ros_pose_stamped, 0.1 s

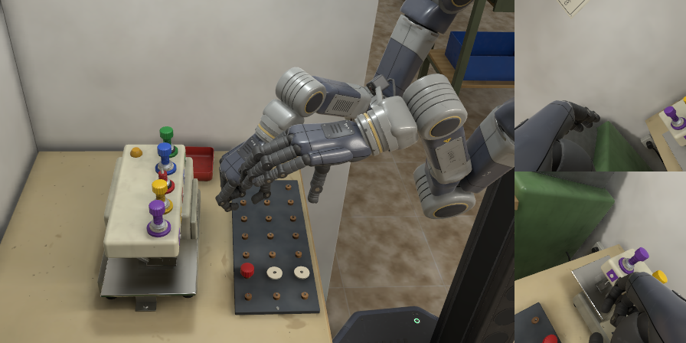R 497 34 956, 0 0 -100, 93 36 0, 15, tips 18 26 107, 17 68 108, 6 43 74, -10 40 66, -21 39 60. L 467 192 1138, 47 0 -88, -88 -1 -47, 96, tips 15 12 123, 21 -106 124, 4 -106 125, -13 -107 122, -28 -104 102. Base. Camera 610 818 1661, -13 -78 -62, -99 14 4
right_pose: {position: {x: 0.4969, y: 0.0337, z: 0.9564}, orientation: {x: -0.565, y: -0.825, z: 0.001, w: 0.000}}
right_gripper: {position: 0.0150}
right_thumb: {thumb_x: 0.0175, thumb_y: 0.0256, thumb_z: 0.1067}
right_index: {index_x: 0.0173, index_y: 0.0676, index_z: 0.1080}
right_middle: {middle_x: 0.0062, middle_y: 0.0435, middle_z: 0.0738}
right_ring: {ring_x: -0.0098, ring_y: 0.0399, ring_z: 0.0658}
right_little: {little_x: -0.0214, little_y: 0.0391, little_z: 0.0595}
left_pose: {position: {x: 0.4668, y: 0.1917, z: 1.1375}, orientation: {x: -0.688, y: 0.684, z: -0.171, w: 0.172}}
left_gripper: {position: 0.0960}
left_thumb: {thumb_x: 0.0151, thumb_y: 0.0120, thumb_z: 0.1231}
left_index: {index_x: 0.0211, index_y: -0.1057, index_z: 0.1242}
left_middle: {middle_x: 0.0040, middle_y: -0.1062, middle_z: 0.1253}
left_ring: {ring_x: -0.0125, ring_y: -0.1069, ring_z: 0.1215}
left_little: {little_x: -0.0281, little_y: -0.1044, little_z: 0.1022}
base: {forward: 0.0000, left: 0.0000, turn_left: 0.000}

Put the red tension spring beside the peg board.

right_pose: {position: {x: 0.5184, y: 0.0207, z: 0.9976}, orientation: {x: -0.565, y: -0.825, z: 0.001, w: 0.001}}
right_gripper: {position: 0.0151}
right_thumb: {thumb_x: 0.0177, thumb_y: 0.0253, thumb_z: 0.1069}
right_index: {index_x: 0.0173, index_y: 0.0679, index_z: 0.1081}
right_middle: {middle_x: 0.0063, middle_y: 0.0436, middle_z: 0.0741}
right_ring: {ring_x: -0.0098, ring_y: 0.0406, ring_z: 0.0654}
right_little: {little_x: -0.0215, little_y: 0.0392, little_z: 0.0590}
left_pose: {position: {x: 0.4666, y: 0.1916, z: 1.1376}, orientation: {x: -0.688, y: 0.684, z: -0.171, w: 0.172}}
base: {forward: 0.0001, left: -0.0001, turn_left: 0.000}
